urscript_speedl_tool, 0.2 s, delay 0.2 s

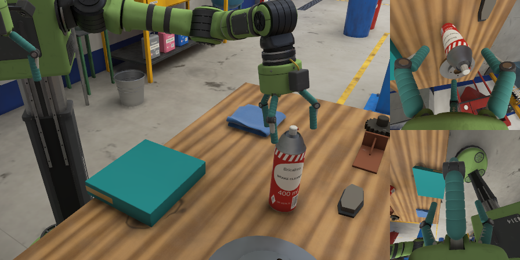R -344 245 574, 0 100 0, -98 0 -20, 102. L 180 381 617, 14 97 -22, 99 -15 -2, 102. Camera 566, -1 52 86, 100 2 0

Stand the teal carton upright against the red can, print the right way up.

speedl(in_tool([0.000, 0.000, 0.000, 0.00, 0.00, 0.00]), a=5) # right
rq_move(0) # right
speedl(in_tool([-0.060, -0.060, 0.003, -0.61, -0.05, 0.38]), a=5) # left
rq_move(0) # left
